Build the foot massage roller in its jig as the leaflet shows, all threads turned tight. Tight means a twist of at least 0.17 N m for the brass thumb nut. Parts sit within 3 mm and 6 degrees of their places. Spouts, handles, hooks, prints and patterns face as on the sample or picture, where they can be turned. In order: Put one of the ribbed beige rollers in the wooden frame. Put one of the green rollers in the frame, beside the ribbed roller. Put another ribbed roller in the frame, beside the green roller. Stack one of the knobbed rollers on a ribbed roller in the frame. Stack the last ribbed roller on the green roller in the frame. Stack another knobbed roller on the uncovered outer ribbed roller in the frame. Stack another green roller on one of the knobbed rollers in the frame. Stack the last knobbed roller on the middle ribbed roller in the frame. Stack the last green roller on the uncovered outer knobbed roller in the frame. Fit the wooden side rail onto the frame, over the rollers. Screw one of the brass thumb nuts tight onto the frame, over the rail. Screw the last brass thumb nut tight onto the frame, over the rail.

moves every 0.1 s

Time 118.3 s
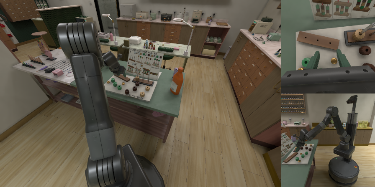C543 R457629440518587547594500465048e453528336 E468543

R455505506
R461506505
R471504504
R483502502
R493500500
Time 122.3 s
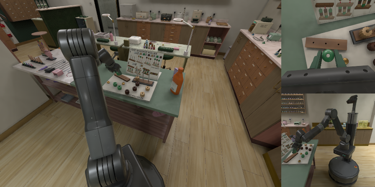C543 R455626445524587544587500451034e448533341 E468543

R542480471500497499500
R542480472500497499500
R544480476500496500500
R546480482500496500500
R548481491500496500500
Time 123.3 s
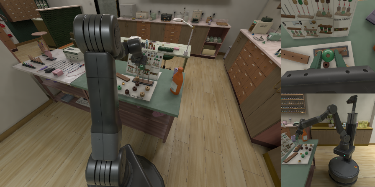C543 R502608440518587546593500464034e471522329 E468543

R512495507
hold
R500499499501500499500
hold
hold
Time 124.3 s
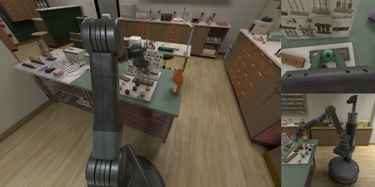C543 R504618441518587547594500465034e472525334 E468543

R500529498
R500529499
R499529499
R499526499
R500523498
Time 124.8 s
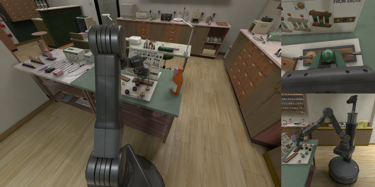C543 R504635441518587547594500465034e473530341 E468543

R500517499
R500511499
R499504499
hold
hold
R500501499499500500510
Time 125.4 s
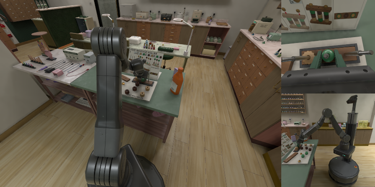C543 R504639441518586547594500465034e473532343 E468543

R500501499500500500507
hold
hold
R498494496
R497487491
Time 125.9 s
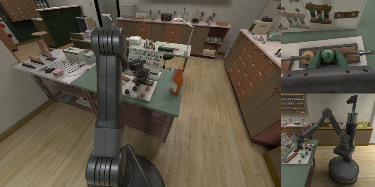C543 R504639440518586547594500465041e473532343 E468543

R495478484
R494470477
R500469472500503500508
R510475467499506500500
R518490466499509500500
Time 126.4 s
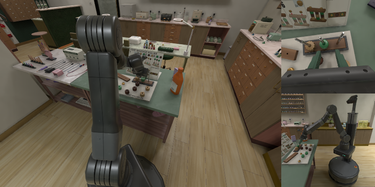C543 R504625428520587546592500461041e472522328 E468543

R522507467500511500500
R520516473500510500500
R515515481500508500500
R508510489500505500500
R503504495
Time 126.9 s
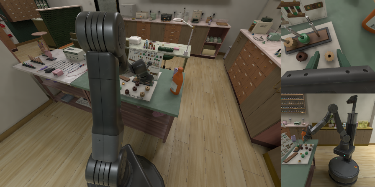C543 R513631416526587542585500447049e475520325 E468543

hold
hold
R499499499
R499505499
R499516499
R499523499
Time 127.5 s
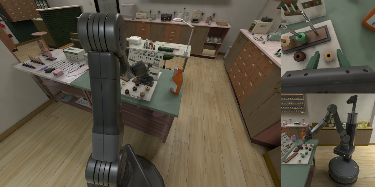C543 R513634416527587542584500447049e475521327 E468543

R498524499
R498518499500500500460
R499509499500500500460
R500501499501500500460
hold
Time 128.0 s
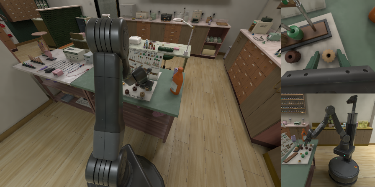C543 R513643415527587542584500446045e476524332 E468543

R500499499500500500460
R500499499500500500490
R499499499500500500490
R499499499500500500490
hold
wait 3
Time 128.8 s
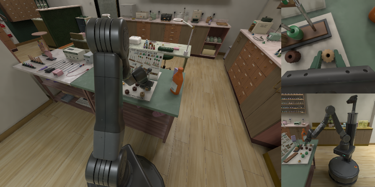C543 R513643415527587542584500446033e476524332 E468543

R500488499500499500500
R500475499
R499461499500498500500
R499453501500496500500
R500449505500496500500
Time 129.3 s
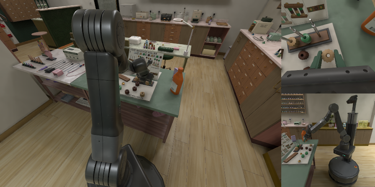C543 R513625416525587544587500450033e475519323 E468543

R501450510500496500500
R502453517500495500500
R504457524500494500500
R505471533500493500500
R506487538500493499500
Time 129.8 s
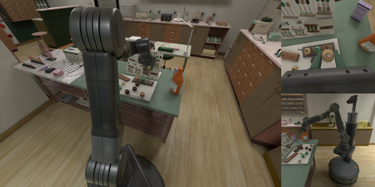C543 R515604430520587545592500460033e475518320 E468543

R504503530500494499500
R502512518501496500500
R501509507501498500500
hold
hold
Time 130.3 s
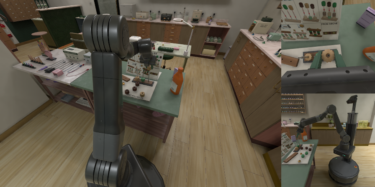C543 R516608437518587547594500465033e477522328 E468543

hold
R500506499
R500515499
R500523499
R500527499
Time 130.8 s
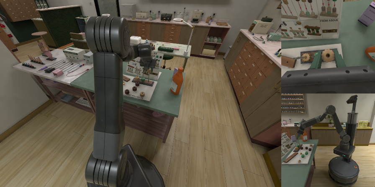C543 R516615437518587547594500465033e477523331 E468543

R500529499
R499530499
R499530499
R500529499
R500526499
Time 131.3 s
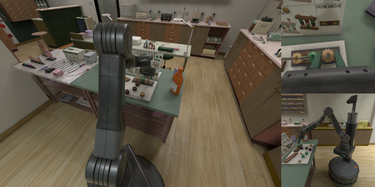C543 R516632437518587547594500465033e478528338 E468543

R500523499
R499517499
R499511499
R500505499
R500501499
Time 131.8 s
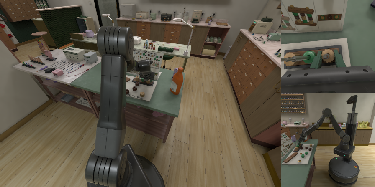C543 R516639437518587547594500465033e479531342 E468543

hold
hold
R500501499500500500510
R500501499500500500506
hold
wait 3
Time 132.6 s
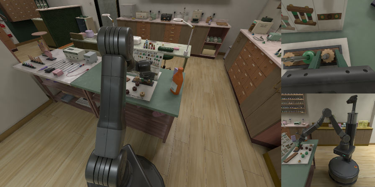C543 R516639437517587547594500465039e479531342 E468543

R498496495
R496491488
R492484480
R488478473
R481476476500500500510
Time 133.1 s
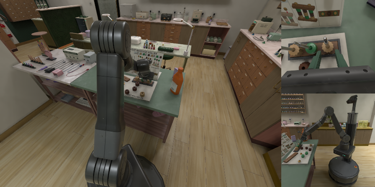C543 R513633429518586547594500465039e477525334 E468543

R473478487
R467487500
R464501508
R467509510
R475509507
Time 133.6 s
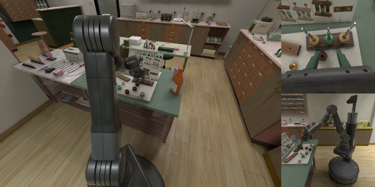C543 R496630429518587547594500465049e469523330 E468543

R485505504
R494502501
hold
hold
R500510499
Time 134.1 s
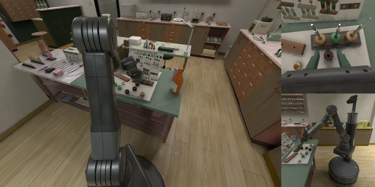C543 R492632430518587547594500465049e468524332 E468543

R499521498
R499525498
R499521498500500500460
R500513499500500500460
R500505499500500500460
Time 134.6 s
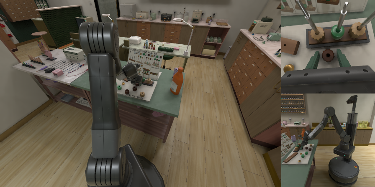C543 R492643430518587547594500465047e468528338 E468543

hold
R500498498500500500464
hold
hold
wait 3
R499489499
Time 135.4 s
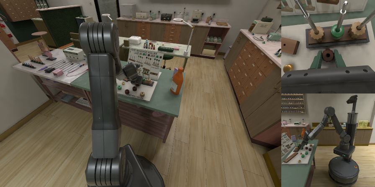C543 R492642430517587546594500465033e468528338 E468543

R499477500
R500464500
R500455501
R500450503
R499450506
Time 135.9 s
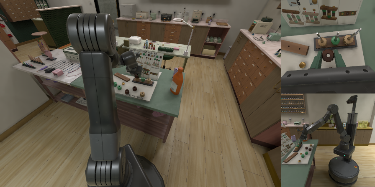C543 R492623431517587547594500465033e468521328 E468543

R499451509
R500454513
R500469521
R500486528
R500503524
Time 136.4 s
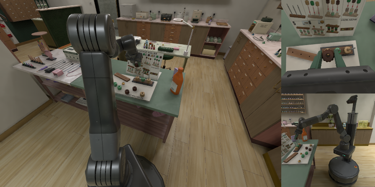C543 R492604442517587546594500465033e468522328 E468543

R500512515
R500509507
hold
hold
hold
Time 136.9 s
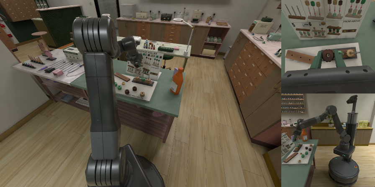C543 R492608445518587546594500465033e468524333 E468543

R500506499
R500514499
R500522499
R500527499
R500529499
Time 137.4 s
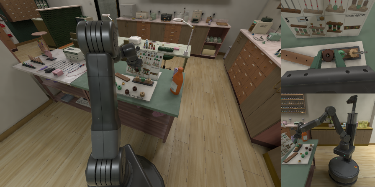C543 R492619445518587546594500465033e468526336 E468543

R500528499
R499526498
R499522498
R500517499
R500511499
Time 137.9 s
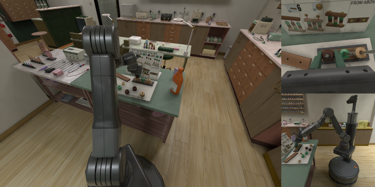C543 R492631445518587546594500465033e468530341 E468543

hold
hold
R500501499
hold
R500501499500500500510
R500501499500500500507
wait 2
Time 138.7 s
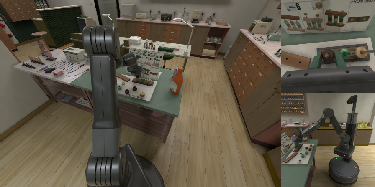C543 R492632445517587546594500465040e468531342 E468543

R499499498
R497493491501501500500
R495488483501502500509
R495486470500505500500
R499487460500507500500
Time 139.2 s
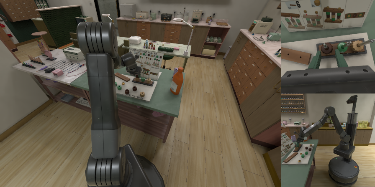C543 R491629440518587547593500463040e467526336 E468543

R506493456500508500500
R513502455500509500500
R516506454500509500500
R517506454500509500500
R516506455499509500500
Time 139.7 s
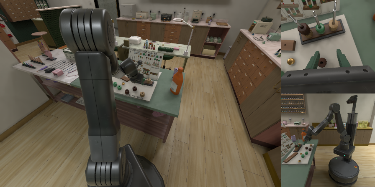C543 R497629414526586543585501447049e468518321 E468543

R515506458499509500500
R512504467500507500500
R508502477500504500500
R504501487500502500500
hold
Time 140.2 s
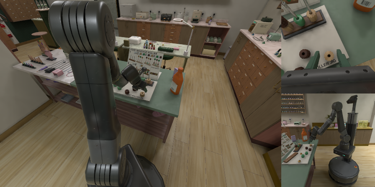C543 R503631399530587540579500438049e470515314 E468543

hold
hold
hold
R500510500
R500521499
R500525499
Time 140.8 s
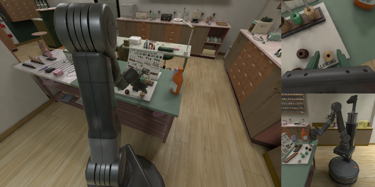C543 R503634398531587539578500438049e471516317 E468543

R499522499500500500460
R499514499500500500460
R499505499500500500460
R500500499
hold
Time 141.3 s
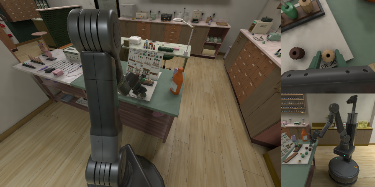C543 R503642398531587539578500438033e472519323 E468543

R500499499500500500490
R499499499500500500490
R499499500500500500490
hold
hold
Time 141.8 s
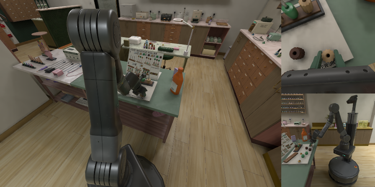C543 R503642398531587539578500438033e472519323 E468543

hold
hold
R500487500501499499500
R500474503501498499500
R500464512500495500500
R500459524499493500500
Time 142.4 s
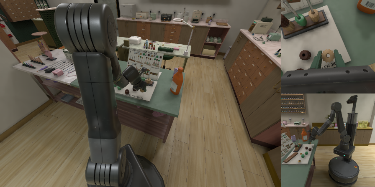C543 R503631402529586541582500442033e471516316 E468543

R500457532499492500500
R500459536500491500500
R501464541500491500500
R502471545500491500500
R502479549501491500500
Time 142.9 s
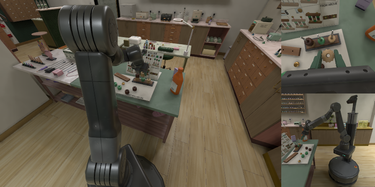C543 R504612425521587545590500457033e471517318 E468543

R502485549501492500500
R502491540500493499500
R501495528501495499500
R500497514501498500500
hold
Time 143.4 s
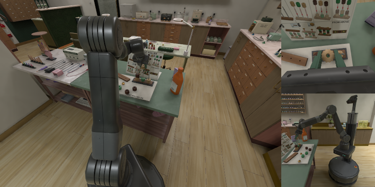C543 R504609441518587547594500465033e472523330 E468543

R500499499
hold
R500500499
R500506499
R500513499
R500520499
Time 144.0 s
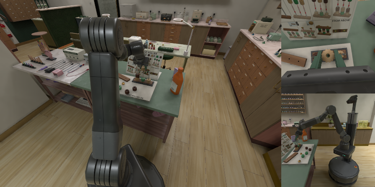C543 R504613441518587547594500465033e472524332 E468543

R500525499
R499528498
R499528498
R500525499
R500522499
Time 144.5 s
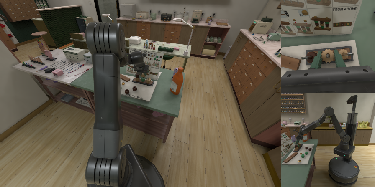C543 R504627441518587547594500465033e473528338 E468543

R500516499
R499511499
hold
R500502498
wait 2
R500502499500500500510
R500502499500500500507
hold
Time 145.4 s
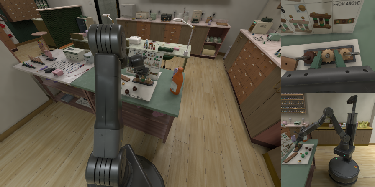C543 R504631441517586547594500465033e473529340 E468543

hold
R500501499
hold
R498495495
R496491489
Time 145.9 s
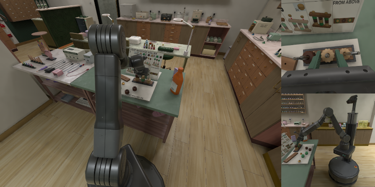C543 R504632440517587547594500465040e473529339 E468543

R492486480500501500500
R489483470500502500500
R486483464500503500509
R483489461500504500500
R480500463500504500500
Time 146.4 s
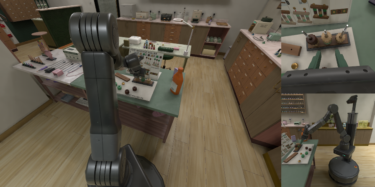C543 R498625425520586546592500461040e469520325 E468543

R476510469500504500500
R477515478499503500500
R482515488499503500500
R489510496
R495504499
